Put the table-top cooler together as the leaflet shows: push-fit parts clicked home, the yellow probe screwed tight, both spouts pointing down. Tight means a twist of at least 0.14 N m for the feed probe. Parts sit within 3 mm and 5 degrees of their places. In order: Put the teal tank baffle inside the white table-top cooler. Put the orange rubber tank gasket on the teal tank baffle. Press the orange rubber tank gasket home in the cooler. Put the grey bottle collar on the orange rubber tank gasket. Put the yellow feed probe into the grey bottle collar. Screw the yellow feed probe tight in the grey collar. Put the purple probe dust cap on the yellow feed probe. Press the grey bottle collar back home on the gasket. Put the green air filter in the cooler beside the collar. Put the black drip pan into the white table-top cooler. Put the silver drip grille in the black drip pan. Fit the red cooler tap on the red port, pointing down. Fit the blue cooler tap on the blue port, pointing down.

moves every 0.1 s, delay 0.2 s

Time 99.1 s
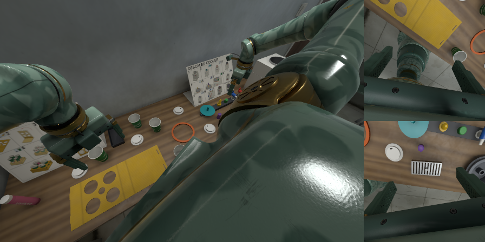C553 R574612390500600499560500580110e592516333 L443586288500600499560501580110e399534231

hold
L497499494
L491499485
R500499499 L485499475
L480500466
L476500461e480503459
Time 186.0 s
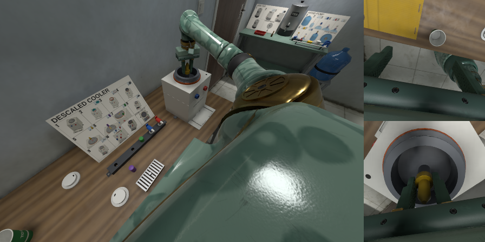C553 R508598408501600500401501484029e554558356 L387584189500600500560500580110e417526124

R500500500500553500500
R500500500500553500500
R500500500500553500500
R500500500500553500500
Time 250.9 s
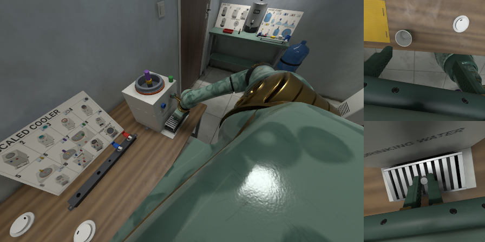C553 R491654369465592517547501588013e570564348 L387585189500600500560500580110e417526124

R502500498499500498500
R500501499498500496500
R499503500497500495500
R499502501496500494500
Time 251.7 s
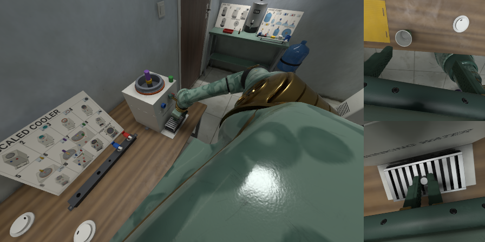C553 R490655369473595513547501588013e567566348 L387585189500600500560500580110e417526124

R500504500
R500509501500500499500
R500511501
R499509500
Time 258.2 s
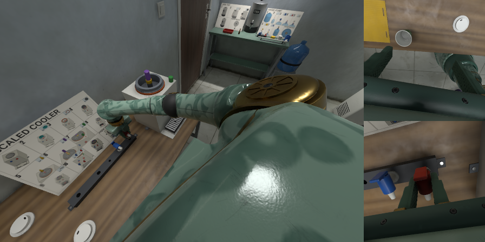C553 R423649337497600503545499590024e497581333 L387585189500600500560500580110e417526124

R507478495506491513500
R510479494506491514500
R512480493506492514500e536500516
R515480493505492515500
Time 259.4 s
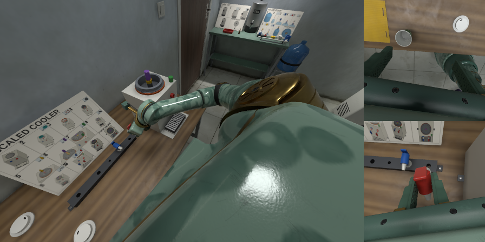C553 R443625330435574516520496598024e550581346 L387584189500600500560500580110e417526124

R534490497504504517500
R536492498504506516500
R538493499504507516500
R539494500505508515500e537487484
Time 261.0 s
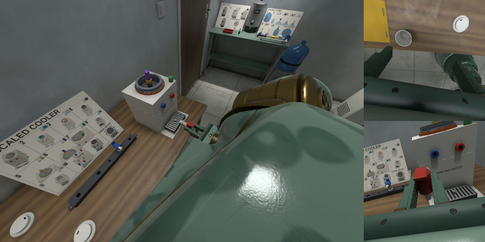C553 R509616332420500559559500580024e596564326 L387584189500600500560500580110e417526124

hold
hold
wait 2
R501501500
hold
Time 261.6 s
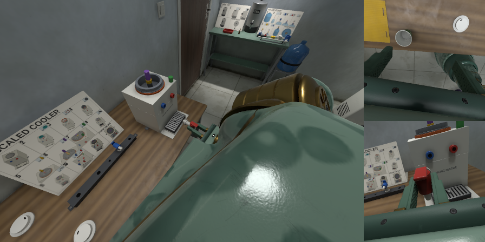C553 R511617332421500561561500579024e597564325 L387584189500600500560500580110e417526124

hold
hold
B501496502
B504486507
B509473515
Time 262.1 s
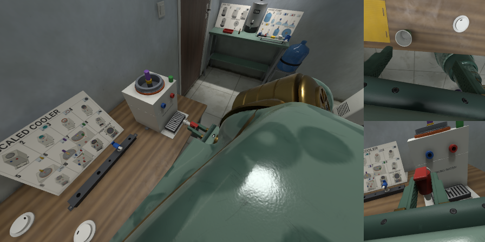C553 R511617332421500561561500579024e597564326 L387585189500600500560500580110e418526124

R501501504 B514461522
B517452527
B519446530
B520447530
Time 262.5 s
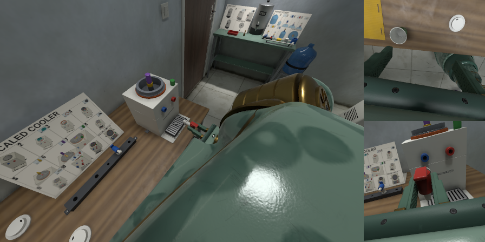C553 R511617333421500561561500579024e597564329 L387585190500600500560500580110e420526126

B518451528
B514458524
B510470517
B506484509
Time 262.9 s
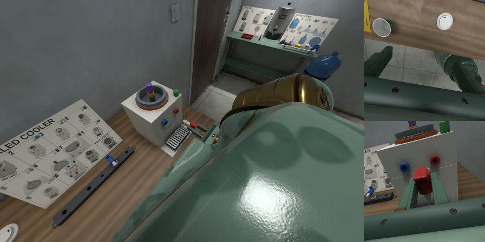C553 R511617332421500561561500579024e597564327 L387584189500600500560500580110e419526124

hold
hold
hold
hold
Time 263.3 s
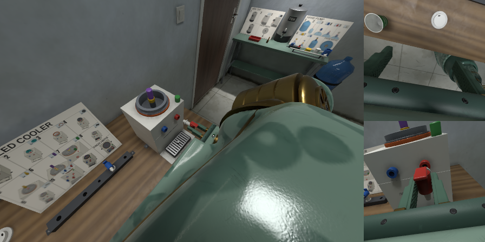C553 R511617333421500561561500579024e597564325 L387585189500600500560500580110e417526124

hold
hold
hold
hold
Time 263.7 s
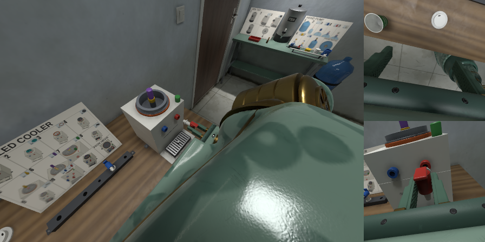C553 R511617332421500561561500579024e597564325 L387584189500600500560500580110e417526124

hold
R495501505
R491502509500501500500
R491502509
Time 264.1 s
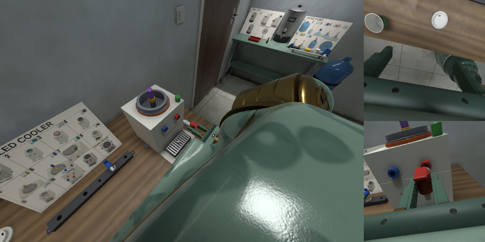C553 R510617333421500561561500579024e596565325 L387584189500600500560500580110e417526124

R492501507
R496500504
R499500502
R500500500
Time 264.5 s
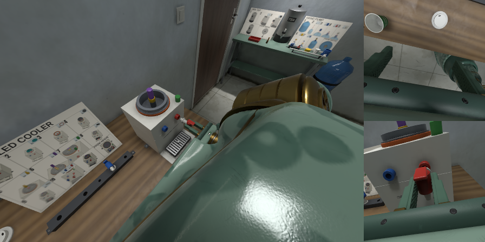C553 R507618336421500562562500579024e595566325 L387584189500600500560500580110e417526124

hold
hold
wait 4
R497499501500501501500
R494499503
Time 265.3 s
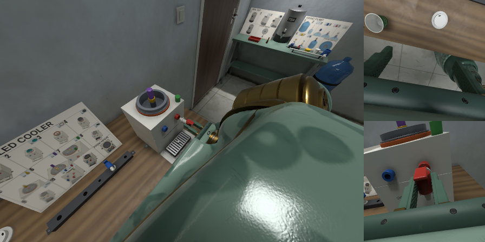C553 R507618337421500562562500579024e595566325 L387584189500600500560500580110e417526124

R494500504
R495500504
hold
R499499501
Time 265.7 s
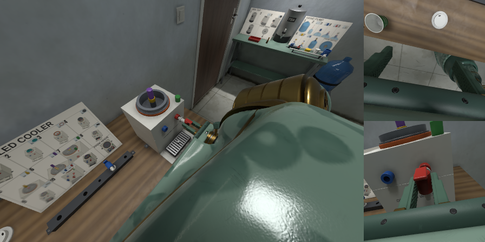C553 R504618338422499562562500578024e595568325 L387584189500600500560500580110e417526124

hold
hold
R497499503
R493499505
R492500506
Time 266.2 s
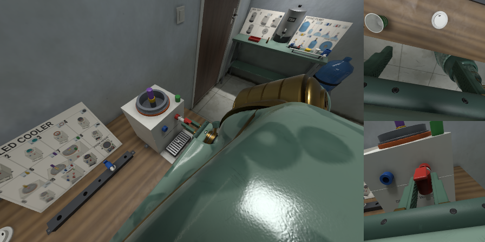C553 R504618338422499562562500578024e594568325 L387584189500600500560500580110e417526124

R493500506
R495499504
R495499504
hold
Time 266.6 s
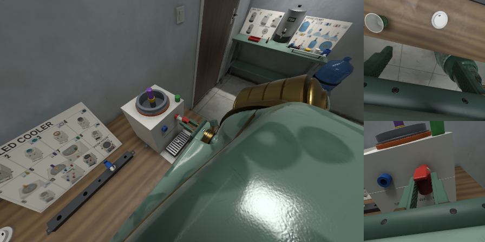C553 R501618340422499562562500578024e593569326 L386584190500600500560500580110e417526124

hold
R498499501
R501499499
R501499499
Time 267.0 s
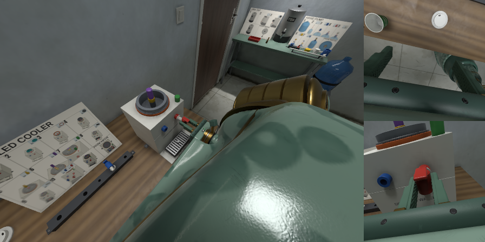C553 R501618340422499562562500578024e593569326 L386584189500600500560500580110e417526124

hold
hold
hold
R499500500500500500522
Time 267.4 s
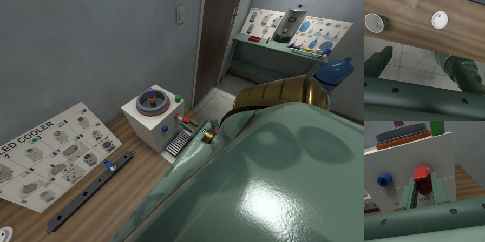C553 R502618340422499562562500578024e594569325 L387584189500600500560500580110e417526124

hold
hold
hold
hold
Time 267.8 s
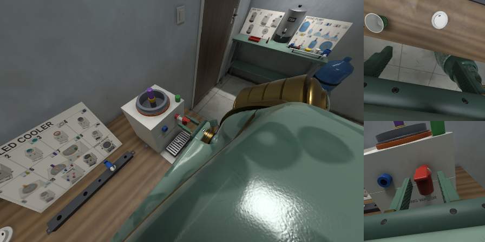C553 R502618340422499562562500578046e594569326 L387584189500600500560500580110e417526124

hold
R509500493
R518500485
R523501481499499499500
R523502478498498498500
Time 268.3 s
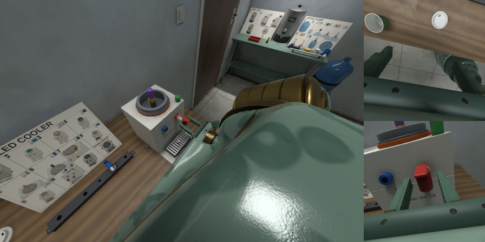C553 R506618337422500562562500578046e596568325 L387585189500600500560500580110e417526124

R515507475496495494500
R506513473494492491500
R497517472493491489500
R491518471492491487500
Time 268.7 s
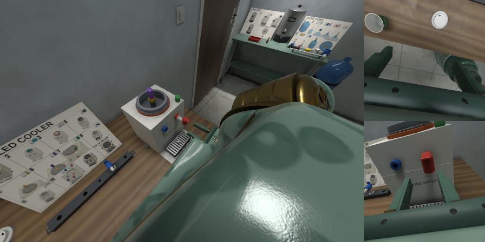C553 R512621326418510556556500583046e597563325 L387584189500600500560500580110e417526124

R486518471492491486500
R482517473493491486503
R477516474493491486500e493511503
R474514476493492485500
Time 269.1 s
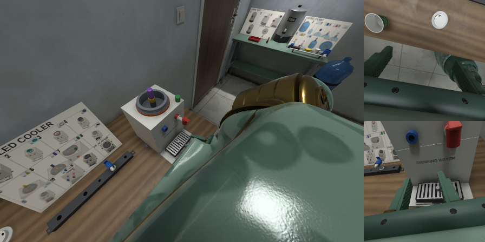C553 R507629314416532543545500589046e596565325 L387584189500600500560500580110e417526124

R470512478493493485500
R466510480493494484500
R463508483493495484500
R461507486493496484500e470540495
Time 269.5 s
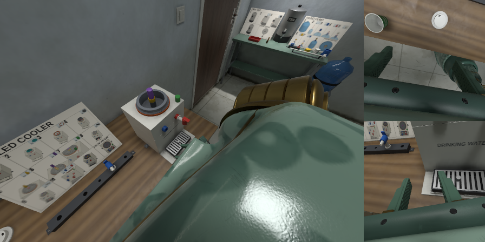C553 R494635305422554531536499593049e592575323 L387584189500600500560500580110e417526124

R459505488494498483500e460546493
R458504490494500483500
R457504491493501483500
R457503493493503483500
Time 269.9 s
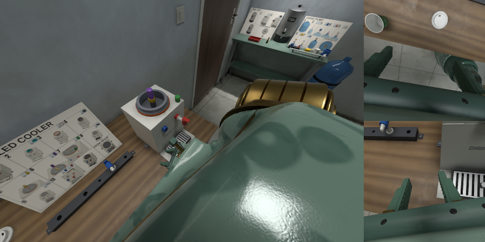C553 R476638299437574523534499594049e576595318 L387585189500600500560500580110e417526124

R457502495493504483500
R456501496493505484500
R455500497493507484500e424519469
R454500497493508485500
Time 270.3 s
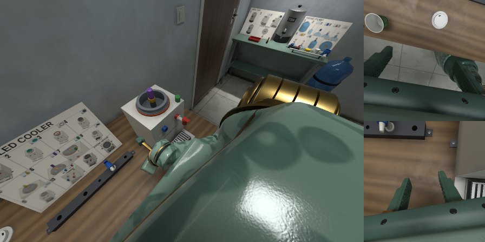C553 R456639297458589518538500593049e547611306 L387585189500600500560500580110e417526124

R454501498492508486500
R454501498492509486500
R454501498493509487500
R455501498493509489500
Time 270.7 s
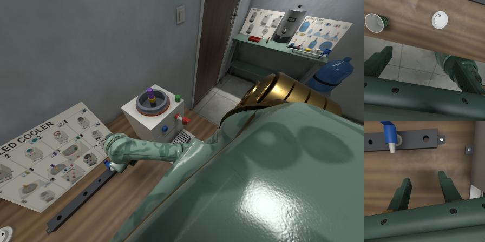C553 R436639296481598510549500587049e514611294 L387584189500600500560500580110e417526124

R460501498494508491500
R467501499495507493500
R475501500496506495500
R483501501497504497500e481482510
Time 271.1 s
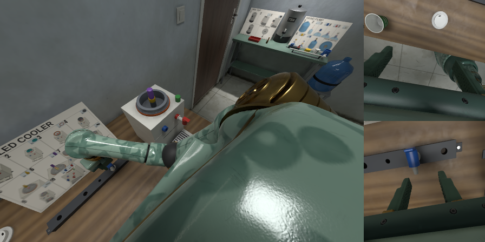C553 R418640295497600502558500581049e491599291 L387585189500600500560500580110e417526124

R492501502e491491510
hold
hold
hold
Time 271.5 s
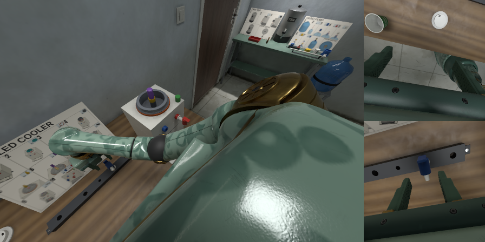C553 R413640295500600500561500579049e485594293 L387585189500600500560500580110e417526124

hold
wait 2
R500500501
hold
hold
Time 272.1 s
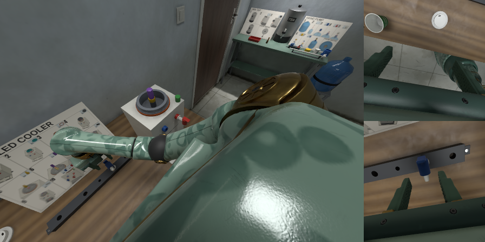C553 R413640295500600500561500579049e485595294 L387584189500600500560500580110e417526124

hold
R500510501
R499521501
R499527501500499500500
R499527500
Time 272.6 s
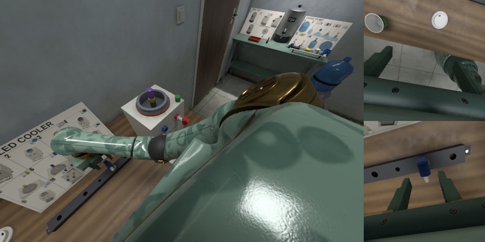C553 R413643295500600500561500579049e485594295 L387584189500600500560500580110e417526124

R500523500
R500517500
R500508500
hold
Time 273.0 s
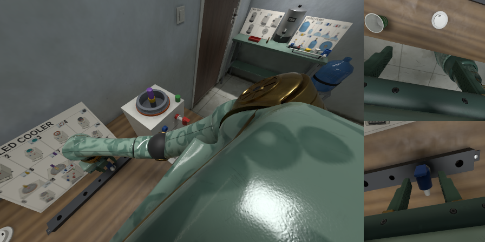C553 R413654295500600500560500580049e485594295 L387584189500600500560500580110e417526124

hold
R501500500500500500460
R501500500500500500460
R500500500500500500460
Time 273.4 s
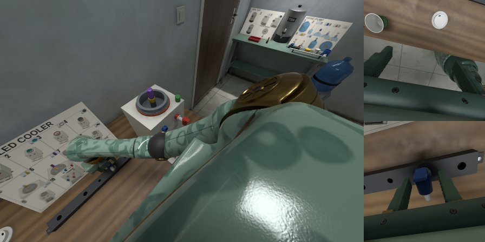C553 R413656295500600500560500580045e485594295 L387584189500600500560500580110e417526124

R500500500500500500490
R500500500500500500490
R501500500500500500490
hold
hold
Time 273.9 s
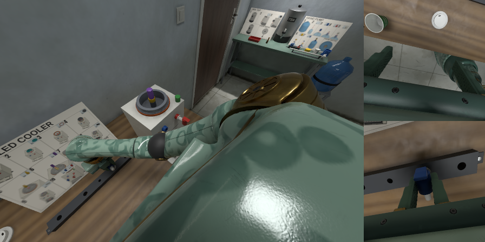C553 R413656295500600500560500580024e485594295 L387584189500600500560500580110e417526124

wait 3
R500490500
R501480500501500500500
R504475499503498503500
R510475499505497506500
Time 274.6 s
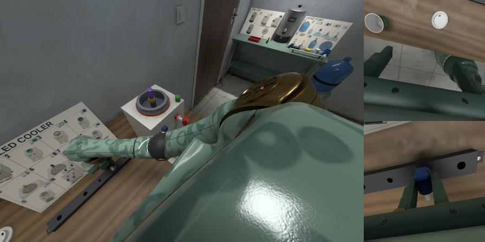C553 R413653295500600500560500580024e486594295 L387585189500600500560500580110e417526124

R521478500507495509500e533524501
R531481500508494511500e544528504
R537486499509494512500
R538491499509494513500
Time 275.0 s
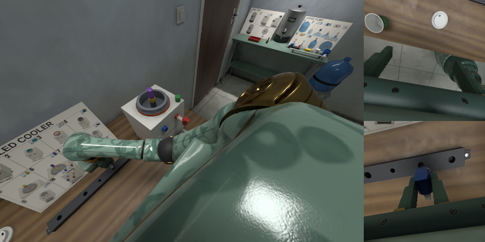C553 R419643295488599508556500583024e499604295 L387585189500600500560500580110e417526124

R538494500509494513500
R538495501508494514500
R538497501508495514500
R538498501508496515500e559496528
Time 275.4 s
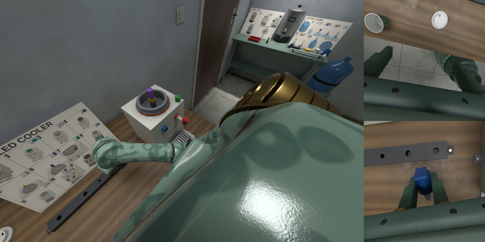C553 R435638295467593519548500588024e523612301 L387584189500600500560500580110e417526124

R537499502508497515500
R537499503508497515500
R537499505508498516500
R537499506507499516500
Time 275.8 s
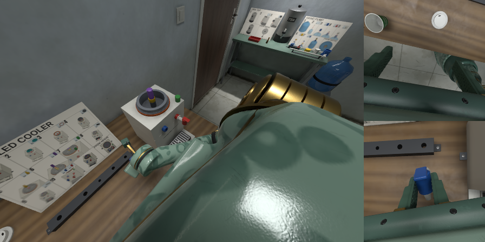C553 R451638296447580527544499590024e548609312 L387585189500600500560500580110e417526124

R536499507507500516500
R536498508508501516500e543473514
R535497509509502516500e537473511
R534495511508502515500e532475506
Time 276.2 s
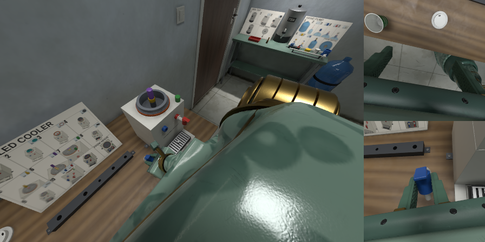C553 R467637299430562534544500590024e570598319 L387585189500600500560500580110e417526124

R533493512508503515500e528478503
R531491513509505515500e523482501
R529487515509506515500
R527483515509506515500
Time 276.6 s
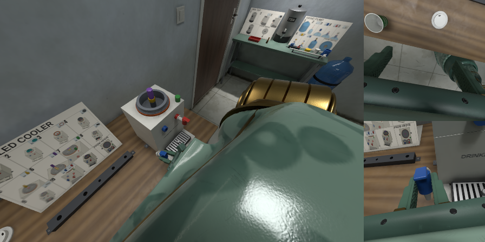C553 R482634304420540544548500588024e582588321 L387584189500600500560500580110e417526124

R525479514509506514500
R522478514509506513500
R517479513508506512500
R513481510507506510500
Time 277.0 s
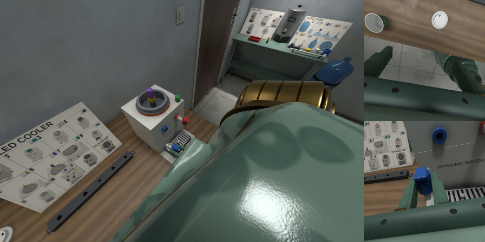C553 R493626310418517554555500584024e588582321 L387584189500600500560500580110e417526124

R509485507505505507500
R506490505504503505500
R503495503
hold
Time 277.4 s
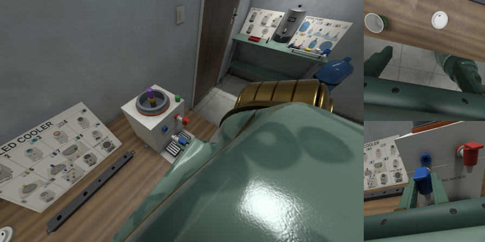C553 R498619314420502561561500580024e590580320 L387584189500600500560500580110e417526124

hold
R493499505500501500500
R486499510
R484499512500501500500
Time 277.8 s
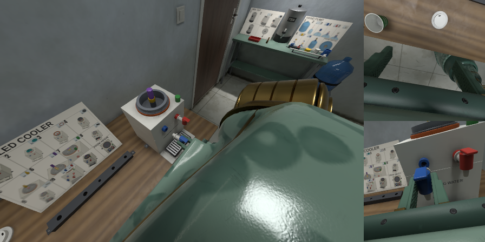C553 R498618315421500561561500579024e590581320 L387584189500600500560500580110e417526124

R485499511
R488499509
R492500506
R496500503
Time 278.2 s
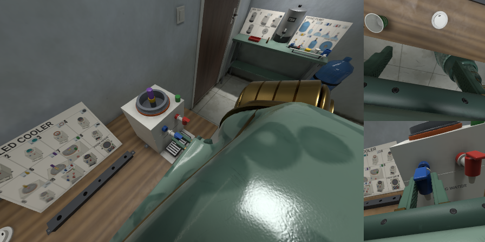C553 R492618319422499562562500578024e587583321 L387584189500600500560500580110e417526124

hold
hold
hold
hold
